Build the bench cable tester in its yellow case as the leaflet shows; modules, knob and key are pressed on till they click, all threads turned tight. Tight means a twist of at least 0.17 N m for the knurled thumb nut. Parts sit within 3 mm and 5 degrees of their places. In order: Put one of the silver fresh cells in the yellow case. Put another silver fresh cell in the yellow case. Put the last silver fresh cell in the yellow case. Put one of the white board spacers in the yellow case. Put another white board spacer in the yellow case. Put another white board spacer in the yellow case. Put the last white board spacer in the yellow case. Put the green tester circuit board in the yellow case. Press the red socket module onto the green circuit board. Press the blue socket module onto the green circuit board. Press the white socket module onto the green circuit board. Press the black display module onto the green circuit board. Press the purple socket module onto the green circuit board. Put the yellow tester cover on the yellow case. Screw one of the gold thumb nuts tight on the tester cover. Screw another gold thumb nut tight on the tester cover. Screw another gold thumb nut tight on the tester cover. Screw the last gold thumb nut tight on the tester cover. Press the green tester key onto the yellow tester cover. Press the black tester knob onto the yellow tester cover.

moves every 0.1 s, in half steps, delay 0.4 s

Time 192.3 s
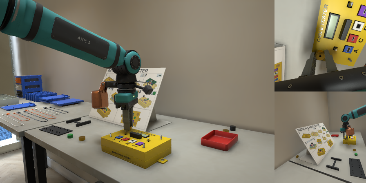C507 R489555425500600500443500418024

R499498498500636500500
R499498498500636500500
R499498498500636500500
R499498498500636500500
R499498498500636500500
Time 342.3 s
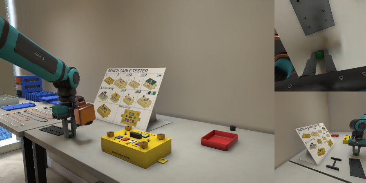C507 R429568444500600500568500574021

R506454494
R522436484500498500500
R543424470500490500500
R572428451500470500500
R597440438499448498500
R613464429499426498500
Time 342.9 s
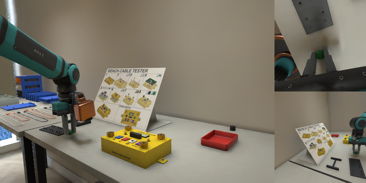C507 R430563444500600500568500574021

R620478424499416498500
R623490423499410498500
R623496421499408498500
R623498421499406498500
R623500421499406498500
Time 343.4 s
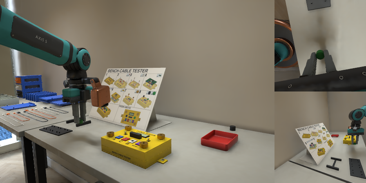C507 R448550433499600500541500591021

R623500423499406498500
R623500423499408498500
R623500423499408498500
R618502425499408498500
R606504433499414498500
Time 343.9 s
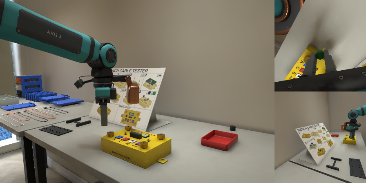C507 R476550415499600500468500595021

R588506444499424498500
R562508459499448498500
R538510474
R517506488500490500500
hold
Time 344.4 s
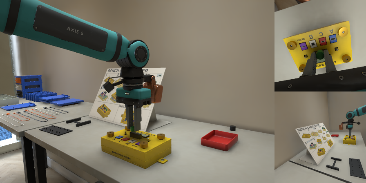C507 R498550402500600500421500561021

hold
hold
R500504500
R500510500
R500512500
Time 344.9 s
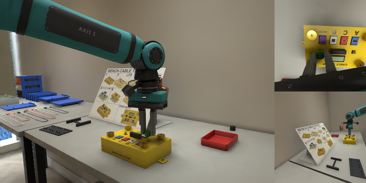C507 R505552398500600500411500546021

R497510499
R497510499
R497510499
R499512498
R499516498
R499516498
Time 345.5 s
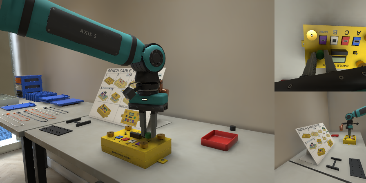C507 R505554398500600500411500546021

R498514501
R500516500
R500518500
hold
hold
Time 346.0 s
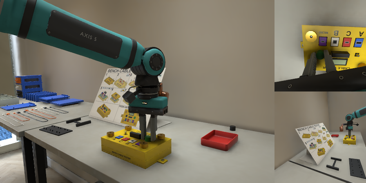C507 R505556398500600500411500546021

R500512500
R498506501
R498500501
R498496501
R497492499
R499488498
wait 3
R497496499
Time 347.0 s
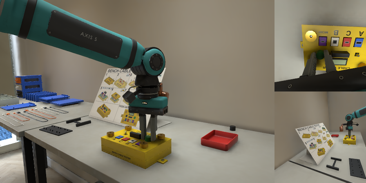C507 R505556398500600500411500546021

R497500499502500499510
R497500499500500500504
hold
R500490500500500500500
R500480500
R508474504500498500500
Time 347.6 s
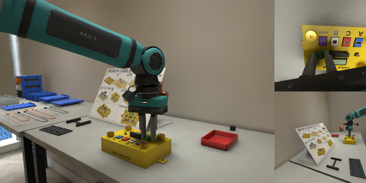C507 R505555398500600500411500546024

R519476510498492501509
R542484523496472501500
R566490538492448503500
R593494552489426504500
R610494561486416503500
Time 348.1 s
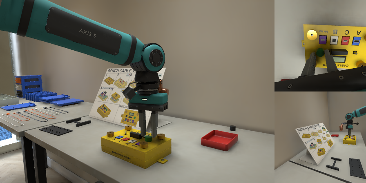C507 R507552399500600499410500544034

R619496566485410501500
R622496570486408496500
R624498569486408496500
R626498570485408495500
R626498570487410492500
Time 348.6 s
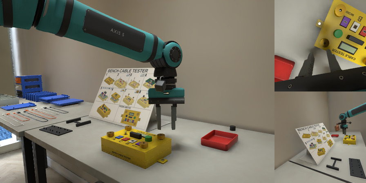C507 R528551411501600491401500490034

R627496572488408489500
R625496573490408489500
R628496574491408486500
R628498576493408486500
R626500576495408485500
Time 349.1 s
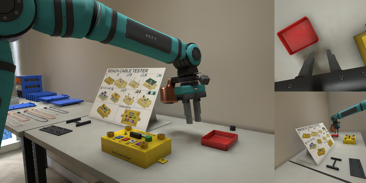C507 R552551424512598486424500435034

R625504577497410484500
R622514576499416485500
R606528567502436487500
R584542551501460491500
R551544531502482495500
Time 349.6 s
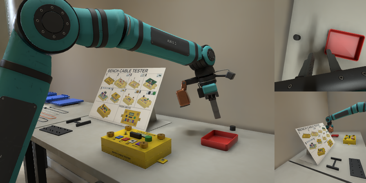C507 R580551441528596494483499402034

R522536514
R505522502
hold
hold
hold
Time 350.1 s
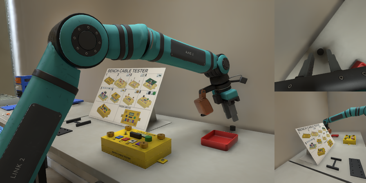C507 R596560451534594504513500401034

hold
R496504499
R496512499
R496524499
R497530499
R497530499
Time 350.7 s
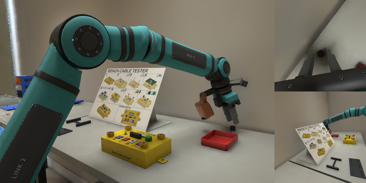C507 R596561451534594505513500401034

R497524499
hold
R500504500500498500476
hold
hold
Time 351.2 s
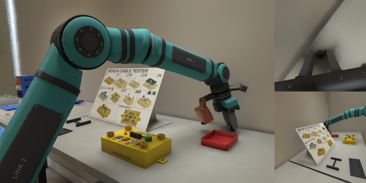C507 R596567451534594505513500401034

hold
R497496499
R497488499
R497478499
R496464499
R490454497
R474438492
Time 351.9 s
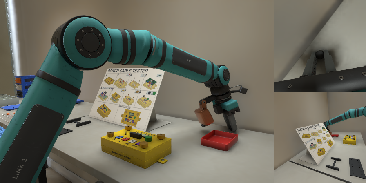C507 R596568451534594505514500401020

R452424483
R419424473500502500500
R389438463
R368462457500504500500
R359478454
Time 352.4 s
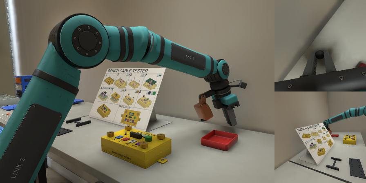C507 R594559450534594505514500401020

R356490453500504500500
R356496453
R358498450499504503500
R356498453499504503500
R358498450
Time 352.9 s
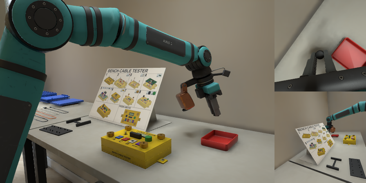C507 R570549442535594505512500401020

R356498453
R358498452500504500500
R356498453
R356498453501504502500
R358498452
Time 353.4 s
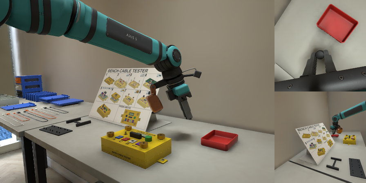C507 R540549432535594503509500400020

R363498453501504502500
R368500455
R382502461499504503500
R401504467
R433508477
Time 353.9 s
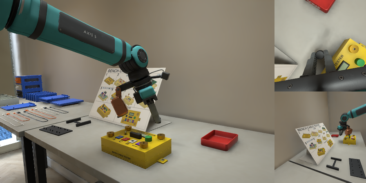C507 R509549422535594503507500400020

R459508485
R480506492
hold
hold
hold
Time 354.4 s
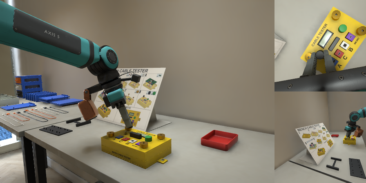C507 R488550415534594502505500400020

R500504500
R499508498
R499510498
R499508498
R497508499
R497510499
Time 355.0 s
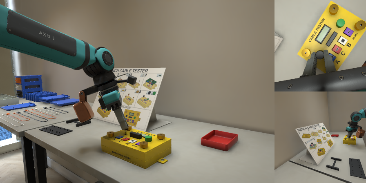C507 R487552415534594501505500400020

R499514498
R499516498
R500520500
R500514500
R502516499
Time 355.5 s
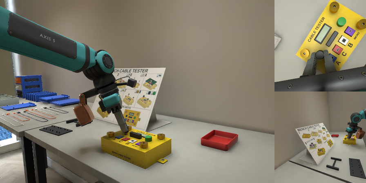C507 R487554414534594501505500400020

hold
R502518499
R502516499
R500512500
R500506500
R498500501
R498496501
R498492501
R497488499
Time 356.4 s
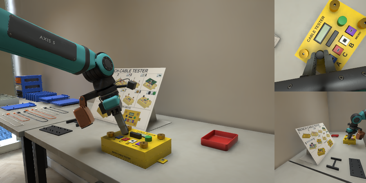C507 R487555414534594502505500400020

hold
hold
R499492498
hold
hold
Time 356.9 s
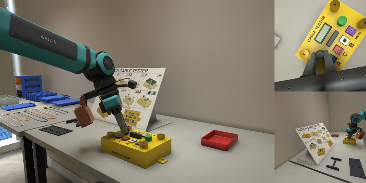C507 R487555415534594502505500400020

R497496499
R497500499499500498510
R497502499499500498505
hold
hold
hold
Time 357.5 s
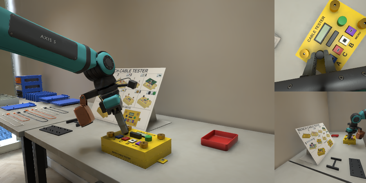C507 R487555415533594502505500400020

hold
R499496498
R499486498
R499472498
R499444498
R499420498500500500540
R497400499500500500540
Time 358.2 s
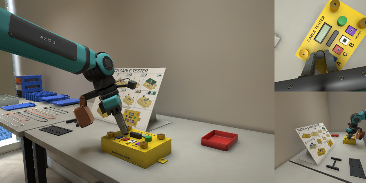C507 R487555415534594502505500400025

R497392499500500500540
R497392499500500500540
R499398498500500500535
R499420498
R499442498
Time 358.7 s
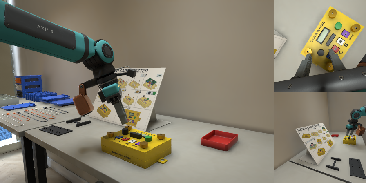C507 R486539415534594502505500400075

R499470498
R500486500
hold
hold
hold
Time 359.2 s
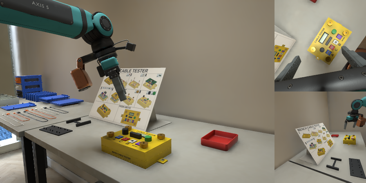C507 R486523414534594502505500400110

hold
hold
hold
hold
hold
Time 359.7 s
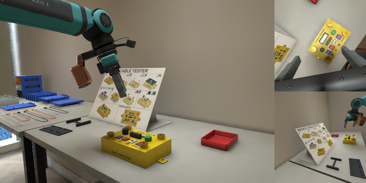C507 R487523415534594502505500400110

hold
hold
hold
hold
hold
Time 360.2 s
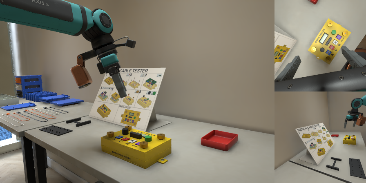C507 R487523415534594502505500400110

done
